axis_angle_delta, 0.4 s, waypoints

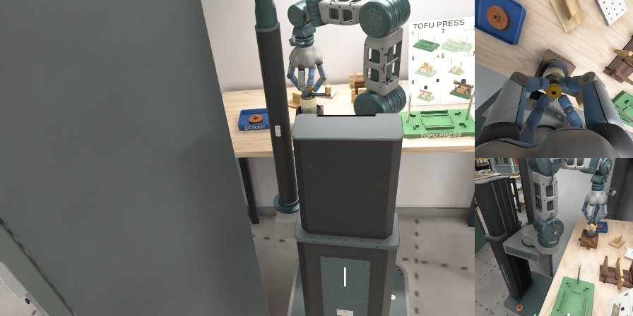R 375 152 177, 0 0 -100, -20 -98 0, 31, tips 0 -24 157, 26 0 157, 0 25 156, -25 0 157. Base. Camera -867 -30 891, 73 29 -62, 24 -96 -17

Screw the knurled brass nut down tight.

position: 0.0 0.0 0.0; rotation: 0.00 0.00 1.00 45.5; gripper: 3.6; thumb: 0.0 -0.3 0.1; index: 0.2 0.0 0.1; middle: 0.0 0.2 0.0; ring: -0.3 0.0 0.0
base: 0.0 0.0 0.0
